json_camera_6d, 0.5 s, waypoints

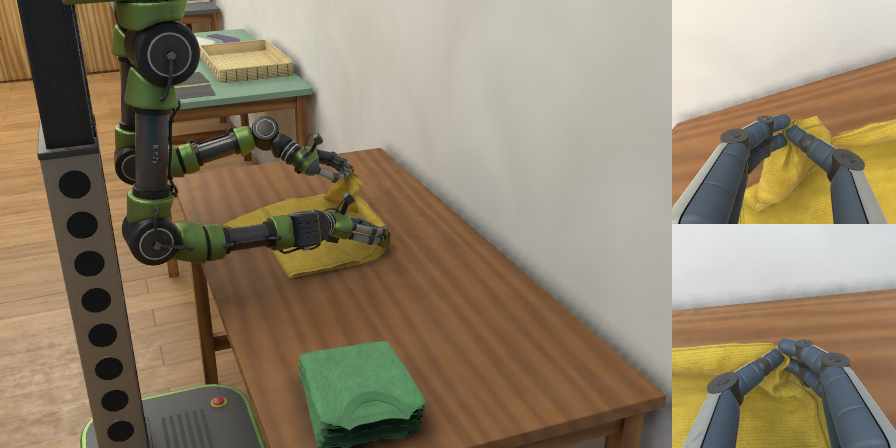R 108 20 1862, 90 17 40, 31 40 -86, 0, tips 0 -8 144, 12 3 146, -12 4 145. L 25 -145 2057, 89 20 41, 16 71 -69, 0, tips 0 11 144, 12 -2 147, -12 -2 145. Base. Camera 876, -3 -90 -43
{"right": {"position": [0.108, 0.020, 1.862], "rotation": [0.304, -0.900, -0.311, 0.308, 0.402, -0.862], "gripper": 0.000, "thumb": [0.000, -0.008, 0.144], "index": [0.012, 0.003, 0.146], "middle": [-0.012, 0.004, 0.145]}, "left": {"position": [0.025, -0.145, 2.057], "rotation": [0.425, -0.679, -0.599, 0.160, 0.707, -0.688], "gripper": 0.000, "thumb": [0.000, 0.011, 0.144], "index": [0.012, -0.002, 0.147], "middle": [-0.012, -0.002, 0.145]}, "base": [0.000, 0.000, 0.000]}

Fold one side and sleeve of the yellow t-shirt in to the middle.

{"right": {"position": [0.110, 0.024, 1.864], "rotation": [0.303, -0.901, -0.311, 0.309, 0.402, -0.862], "gripper": 0.000, "thumb": [0.000, 0.021, 0.124], "index": [0.012, -0.022, 0.131], "middle": [-0.012, -0.020, 0.132]}, "left": {"position": [0.053, -0.132, 2.073], "rotation": [0.448, -0.673, -0.589, 0.151, 0.706, -0.692], "gripper": 0.000, "thumb": [0.000, -0.021, 0.124], "index": [0.012, 0.025, 0.130], "middle": [-0.012, 0.021, 0.131]}, "base": [0.000, 0.000, 0.000]}
